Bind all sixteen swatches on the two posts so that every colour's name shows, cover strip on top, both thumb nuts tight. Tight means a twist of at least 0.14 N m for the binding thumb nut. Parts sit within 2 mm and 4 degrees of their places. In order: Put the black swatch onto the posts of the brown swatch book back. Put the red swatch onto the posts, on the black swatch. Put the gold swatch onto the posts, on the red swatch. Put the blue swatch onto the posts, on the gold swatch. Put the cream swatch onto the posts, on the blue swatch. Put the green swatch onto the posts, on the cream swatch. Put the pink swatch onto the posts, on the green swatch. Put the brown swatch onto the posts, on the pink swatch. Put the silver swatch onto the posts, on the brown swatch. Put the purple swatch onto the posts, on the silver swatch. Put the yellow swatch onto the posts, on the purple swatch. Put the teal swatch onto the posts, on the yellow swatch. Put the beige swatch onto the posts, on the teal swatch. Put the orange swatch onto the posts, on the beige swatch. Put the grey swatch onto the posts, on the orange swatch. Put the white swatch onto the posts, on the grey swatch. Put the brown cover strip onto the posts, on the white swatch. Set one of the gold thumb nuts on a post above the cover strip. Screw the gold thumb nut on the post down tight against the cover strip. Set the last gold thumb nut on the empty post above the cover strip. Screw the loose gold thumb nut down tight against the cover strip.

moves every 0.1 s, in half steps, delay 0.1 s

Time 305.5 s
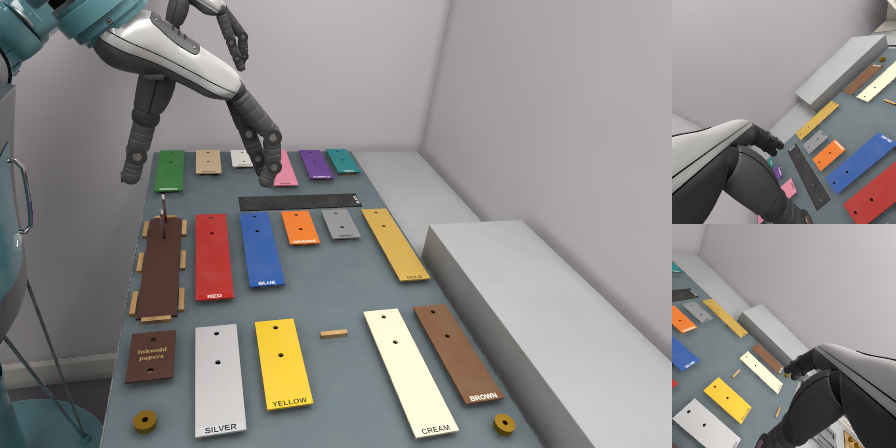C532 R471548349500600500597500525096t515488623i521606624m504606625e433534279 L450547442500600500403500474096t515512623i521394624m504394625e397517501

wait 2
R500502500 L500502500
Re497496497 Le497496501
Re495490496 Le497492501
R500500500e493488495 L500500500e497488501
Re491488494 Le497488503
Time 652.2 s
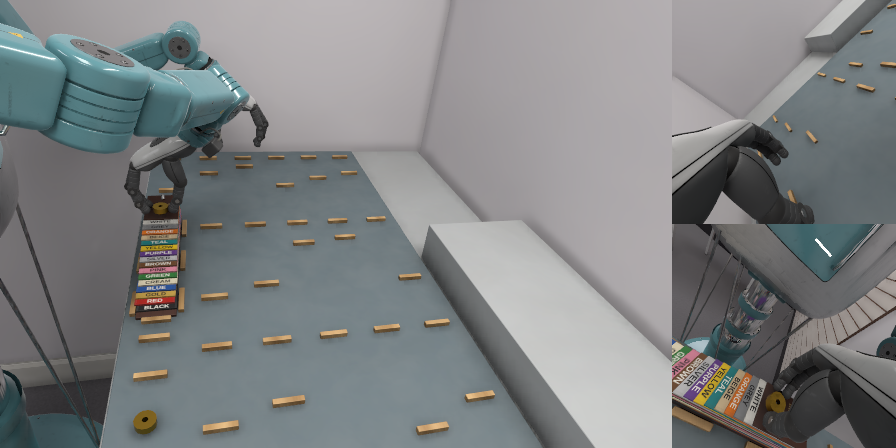C532 R433605426499600501400500494028t515525624i524568625m506568625e441539366 L454601493500600500403500475065t515493624i521413626m504413625e363574480

hold
Rm500499500
R500500500498502499500t500504500i500495500m500495500
hold
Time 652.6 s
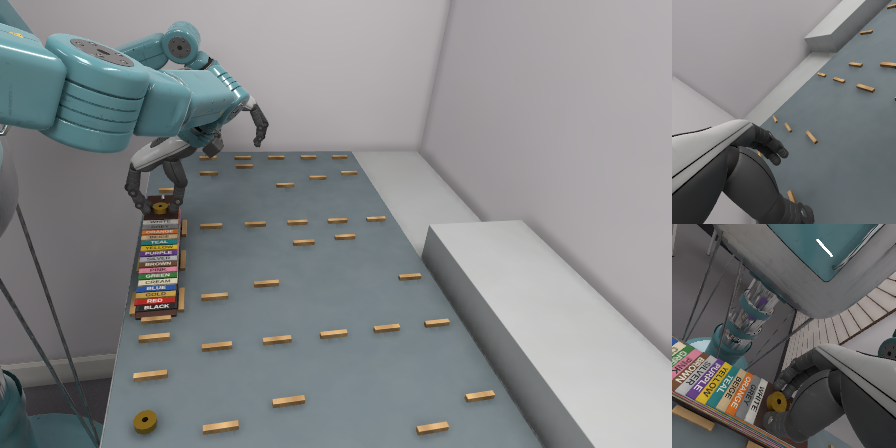C532 R433606426500600501400500494028t515525624i524568625m506568625e441539366 L454601493500600500403500475065t515493624i521413626m504413625e362574480

R500500500500502500500t500504500m500496500
R500500500500504500500t500501500i500499500m500499500
R500500500500512500500t500505499i500498499m500498499e506512485
R500500500500522500500t500509498i499496499m500497499
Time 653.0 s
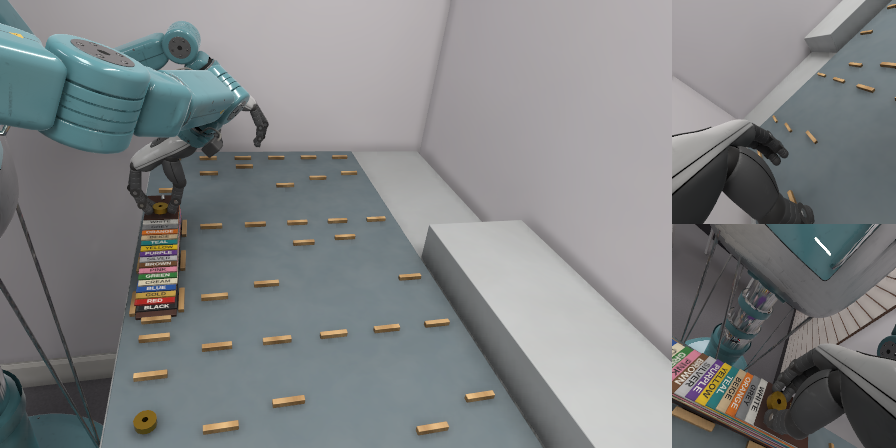C532 R433606426500600500400500496020t516528624i524564625m506563625e441539365 L454601493500600500403500475065t515493624i521413626m504413625e362574480

R500500500500542500500m500497499
R500500500501564498500t501510498i499495499m500496499
R500500500503584499500t502508498
R500500500502598501500t502506498i500496499m500497499e538512403
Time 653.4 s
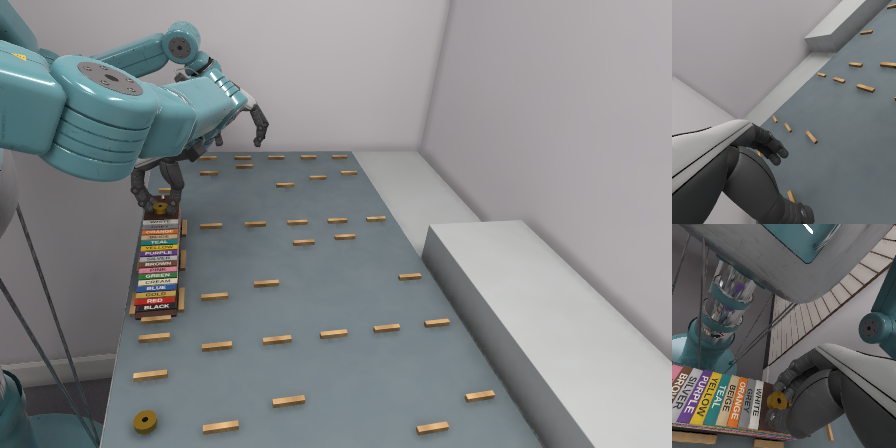C532 R433606426501600500404501526017t514530624i523563625m506562625e446543356 L454601493500600499403500475065t515493624i521413626m504413625e363574480

R499500497502600501500
R497500497502596501500t502507498e512516425
R496500499501594503500t502508498e492538439
R496500499501590503500t503509498i499495499m500496499
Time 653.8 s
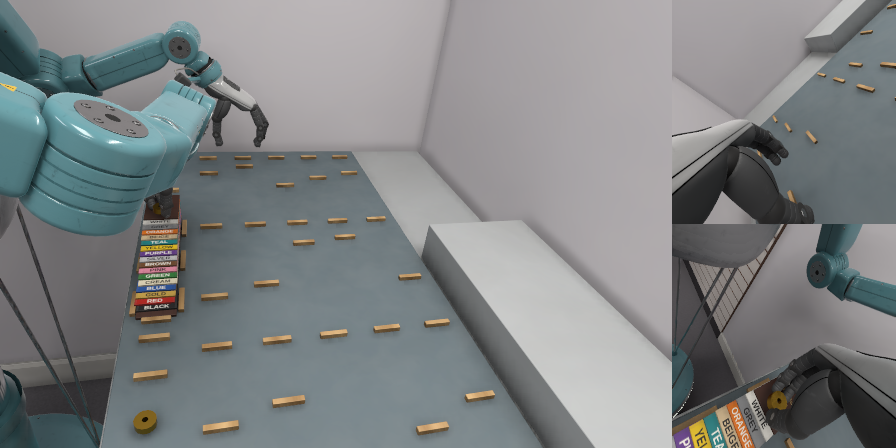C532 R433606426502600500444501583017t514530624i524563625m507562625e452545337 L454601493500600499403500475065t515493624i521413626m504413625e362574480

R498502499502592501500
R499502502501598498500
R499502502501604498500
R497500501501608498500t503507499i499497499m499497499
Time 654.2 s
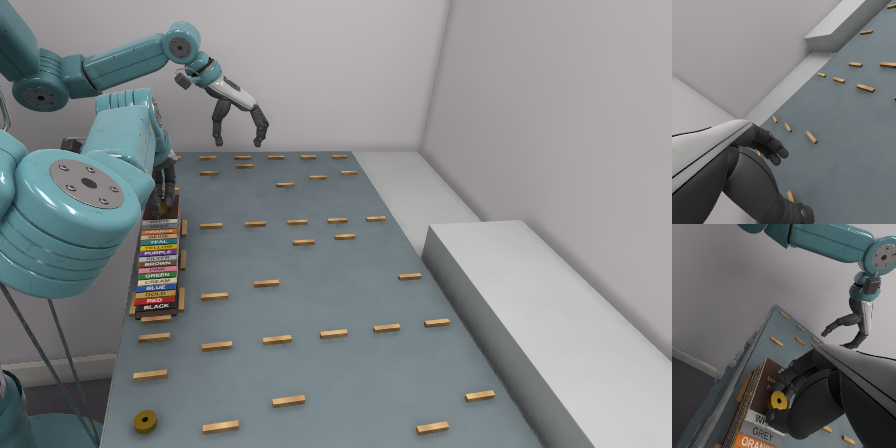C532 R433606426501600500510500600017t514530624i524562625m507562625e447556331 L454601493500600499403500475065t515493624i521413626m504413625e362574480

R497500501500608500500t503506499m499498499
R497502503500608500500e431544567
R497502503498608499500t504505499i500498499m500499499e444518581
R497500503498606499500t504504499e456496590
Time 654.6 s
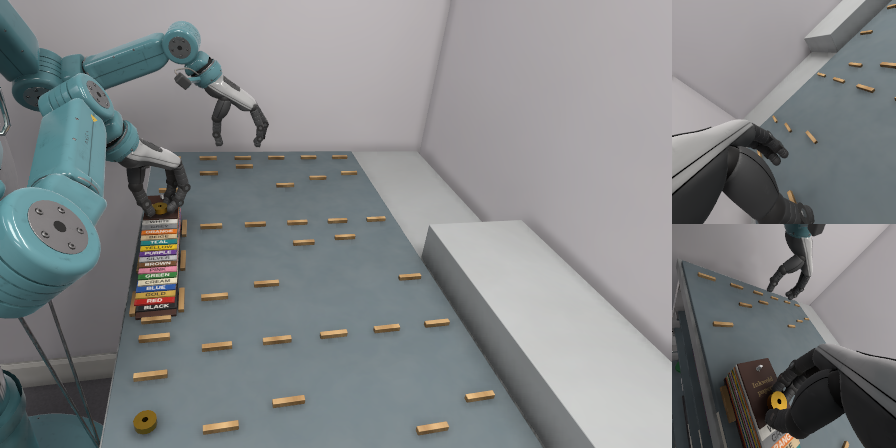C532 R433606426500600500578500563017t514530624i524563625m506562625e433568339 L454601493500600500403500475065t515493624i521413626m504413625e363574480

R497500503499594497500t504505499e457492582
R497500503499572497500t504507498i499496499m500497499e464490563
R496498505498554499500t504510498i499495499m500495499e491474555
R497500503497548501500m500494498e536432557
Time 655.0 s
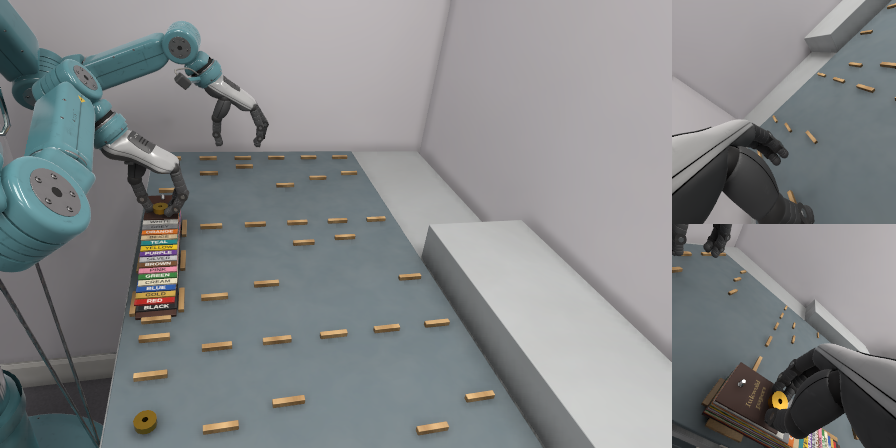C532 R433606426501600501600499501018t516530624i524563625m506563625e424567355 L454601493500600500403500475065t515493624i521413626m504413625e363574480

R498500499497546501500t500508498m500493497e548414558
R499498497498532499500t500505499m500494498e525440540
Rt499504499i500497499
R498500499t499503499i500498499m500495498
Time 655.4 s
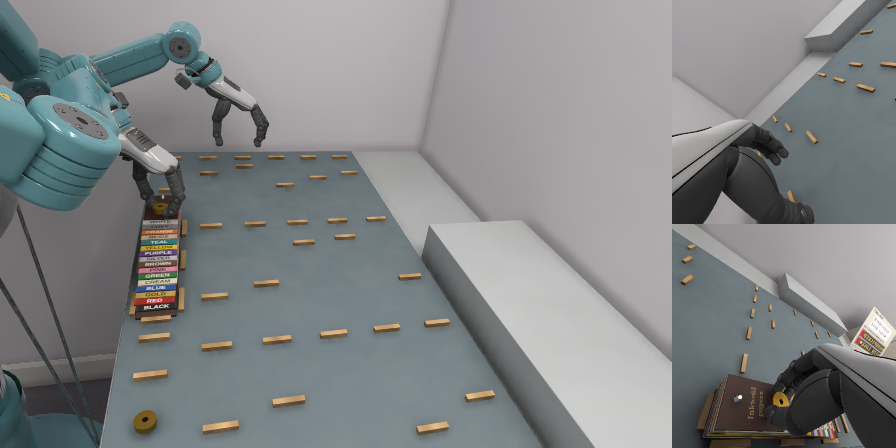C532 R433606426501600501596499471016t517532624i524562625m506564625e431554365 L454601493500600500403500475065t515493624i521413626m504413625e362574480

R500500500497500501500t499503499
Rt499503499i499499500m500496498
Rm500495498
R498500499500498500500t500501500i500499500m500498500
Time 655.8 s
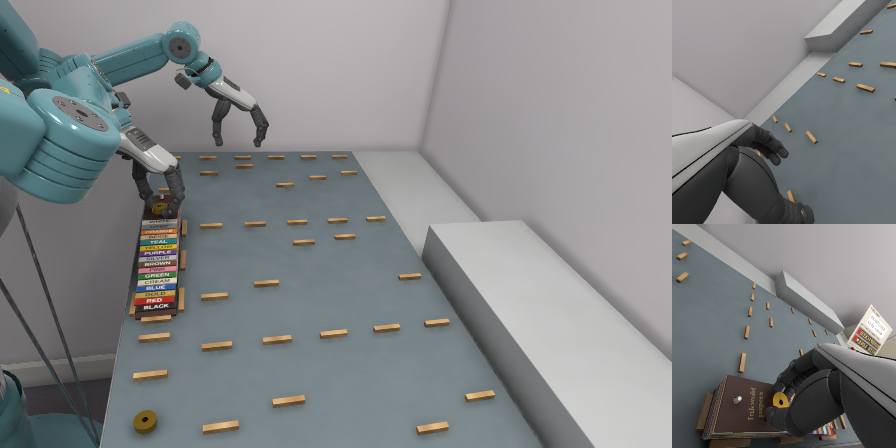C532 R433606426501600500596499470017t517531624i524562625m506564625e431554365 L454601493500600500403500475065t515493624i521413626m504413625e362574480

R498500499500492500500t500499500i501500500m500500501e503508493
R501500498500472500500i500501500m500501500e508518475
R498502499500448500500t500498500i500502499m500502499e513526456
R498502499500422500500t500497500i500502499m500502499e519530435
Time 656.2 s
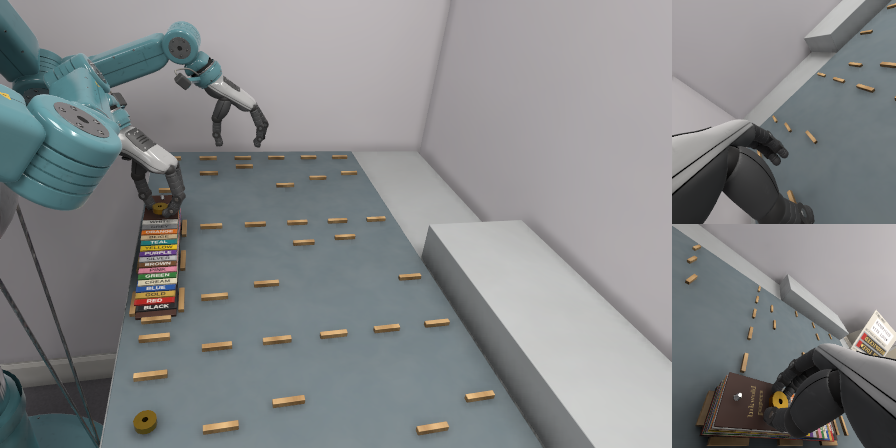C532 R433606426501600500598499480019t517530624i524563625m506565626e432555363 L454601493500600499403500475065t515493624i521413626m504413625e363574480

R501500498500404500500t500497500i500503500m500503500e530528417
R501500498500396500500m500503500e533520410
R501500498498392499500e543500414
R502500501498390499500t499499500i500501500m500501500
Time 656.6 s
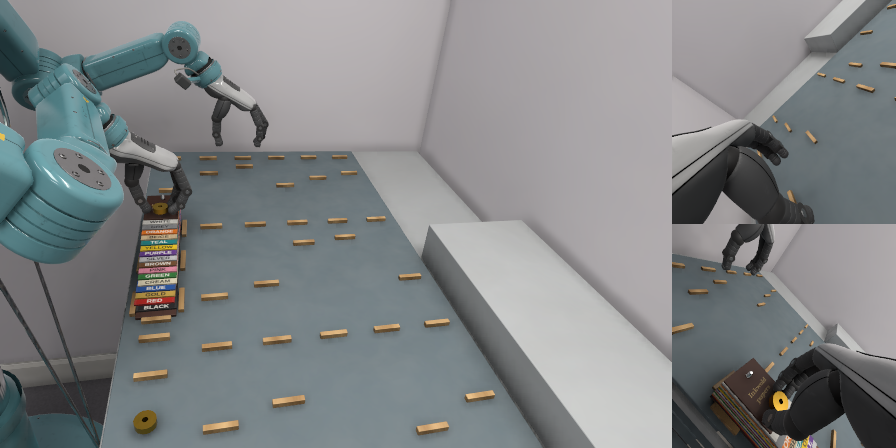C532 R432606426501600500590500544026t517527624i524567625m506568625e437561347 L454601493500600499403500475065t515493624i521413626m504413625e362574480

R502500501500392500500i500501500
R501500498499392502500t499499500i500501500e561430455
R501502498499392504500t499499500
R503500499499404504500i500501500m500499500
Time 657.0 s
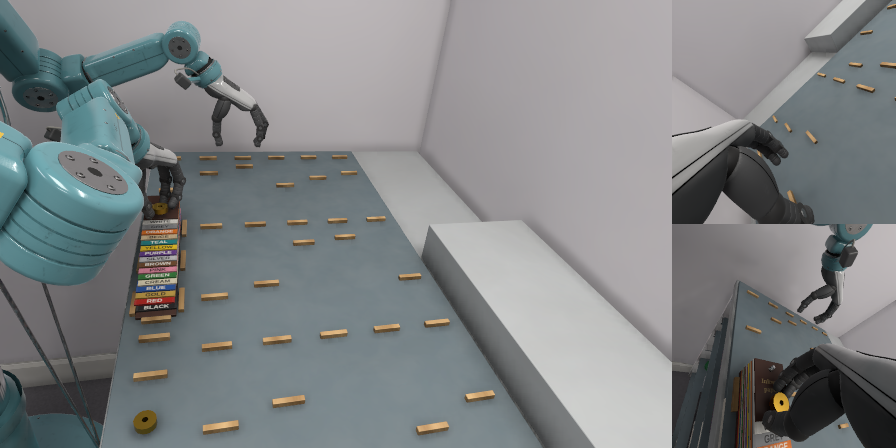C532 R432606426502600499530500595027t516526624i524568625m506569625e449552334 L454601493500600500403500475065t515493624i521413626m504413625e362574480

R504498500501420503500
R504498501499428502500
R506500502499428502500
R505498504499428502500
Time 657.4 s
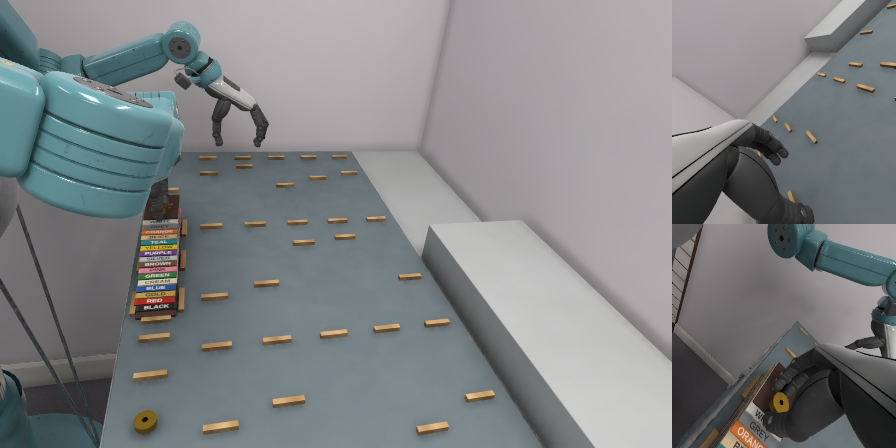C532 R432606425502600500467501594028t515525624i524569625m506568625e456537336 L454601493500600500403500475065t515493624i521413626m504413625e362574480

R501498503500428500500e480530535
R499500502500416500500
R500502500498400499500e456528579
R499500502498392499500
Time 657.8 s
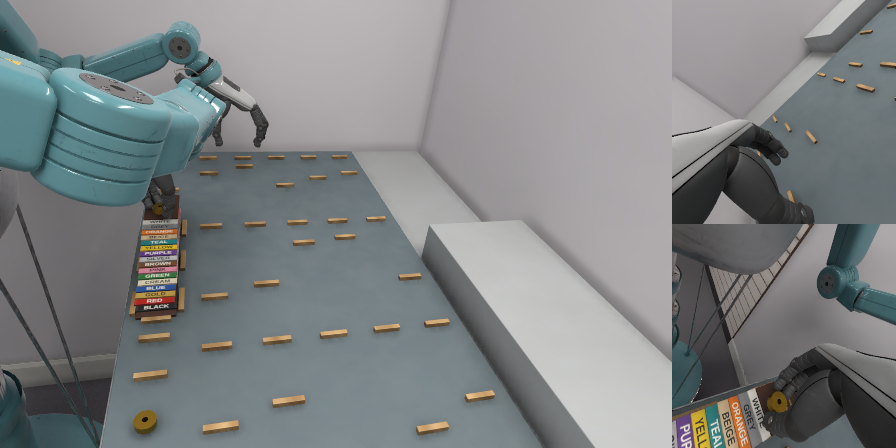C532 R433606426501600500422501562028t515525624i524569625m506568625e452540345 L454601493500600500403500475065t515493624i521413626m504413625e363574480

R497500501498394499500
R500498500498426499500
R501498498498468499500
hold
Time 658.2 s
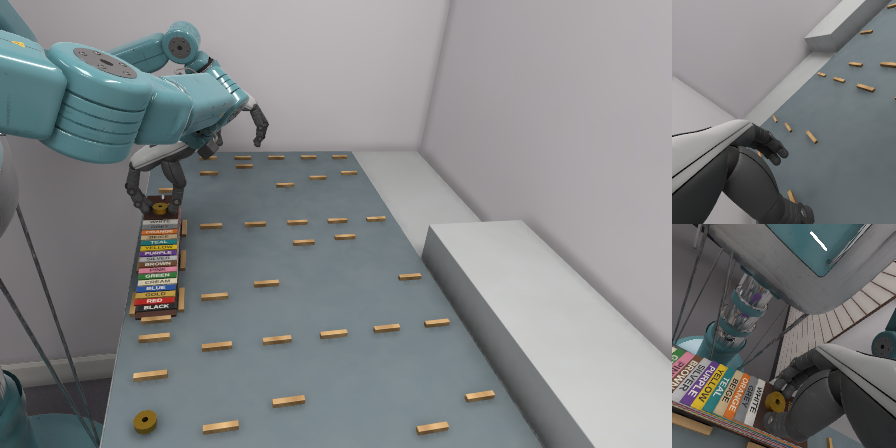C532 R432606426499600501400499497028t515525624i524569625m506568625e441540365 L454601493500600500403500475065t515493624i521413626m504413625e363574480

hold
hold
hold
Rt500504500i500496500m500495500
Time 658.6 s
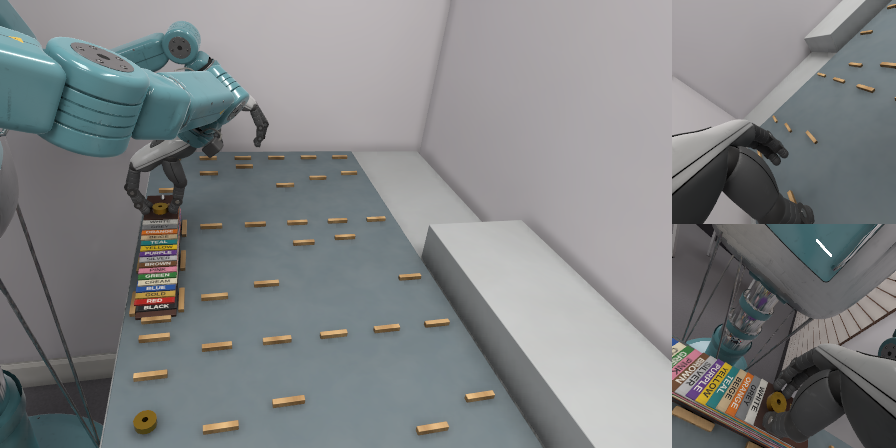C532 R433606426500600500400500494028t515525624i524569625m506568625e441540366 L454601493500600500403500475065t515493624i521413626m504413625e363574480

R502500501500502500500
R502500501500504500500t500504500i500496500m500496500
R500502500500506500500t500502500i500499500
R498502499500510500500t500505499i499498500m500498499
